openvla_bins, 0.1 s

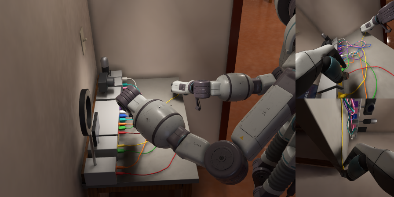R 189 -54 1939, 17 -3 99, -97 -20 16, 2, tips 21 42 153, 24 74 154, 9 54 93. L -58 98 1538, 3 77 64, 15 63 -76, 7, tips 21 -39 153, 24 -78 155, 9 -55 93. Base. Camera 1084, -4 -82 -57

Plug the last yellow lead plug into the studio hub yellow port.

129 129 128 129 126 131 5 128 128 128 128 128 128 128 128 128 128 128 128 128 128 128 15 128 128 128 128 128 128 128 128 128 128 128 128
